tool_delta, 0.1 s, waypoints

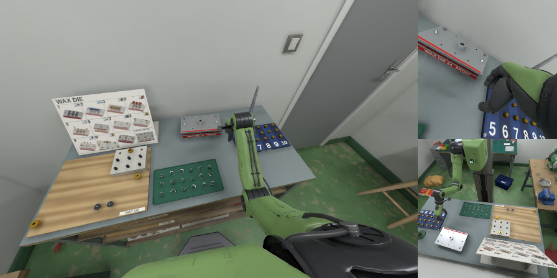R 105 551 487, 0 100 0, -3 0 100, 44, tips 15 18 125, 23 77 126, 7 77 126, -10 40 66. Base. Camera 648, 0 77 64, 100 0 0

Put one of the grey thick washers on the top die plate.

R500500500500500499501t500500500m500499500r500500500 B500500502
